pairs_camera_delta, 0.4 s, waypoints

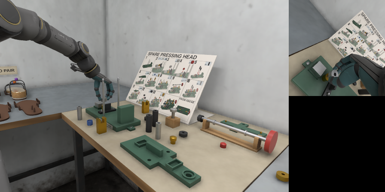R -174 7 827, -2 97 22, 76 -13 63, 18, tips 14 24 104, 18 55 104, 3 54 105. Base. Camera 1117, 3 -97 -25

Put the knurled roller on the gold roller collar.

position x=-1 y=+9 z=+2 grip=-15 thumb thumb_x=-1 thumb_y=+7 thumb_z=-1 index index_x=+0 index_y=-2 index_z=+0 middle middle_x=+0 middle_y=-4 middle_z=-1 | base forward=+0 left=+0 turn_left=+0.0
